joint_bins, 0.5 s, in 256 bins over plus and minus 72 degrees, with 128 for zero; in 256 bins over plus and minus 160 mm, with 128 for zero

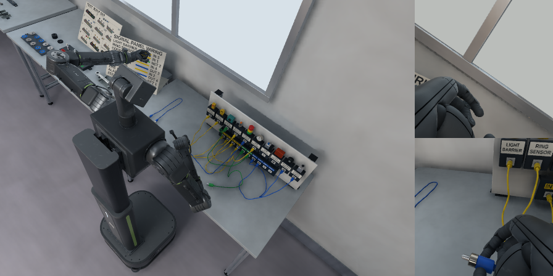R joints 11 32 -53 134 12 -73 87, 345 5 129, -9 60 -79, 98 -9 -19, 3, tips 14 26 90, 16 46 92, 5 37 53, -9 36 47, -18 35 43. L joints 39 105 -55 113 56 8 118, 506 401 389, 56 -79 -26, -82 -57 0, 14, tips 14 -21 91, 14 -58 91, 5 -37 62, -8 -33 56, -18 -33 50. Torso joints 801. Base. Camera -328 -618 1390, 51 32 -79, 66 -74 13

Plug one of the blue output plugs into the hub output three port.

146 160 127 139 155 125 174 0 128 128 128 128 128 128 128 128 128 128 128 128 128 128 128 128 128 128 128 128 128 128 45 128 128 128 128 128 128 128 128 128 128 128 128 128 128 128 127 128 128 128
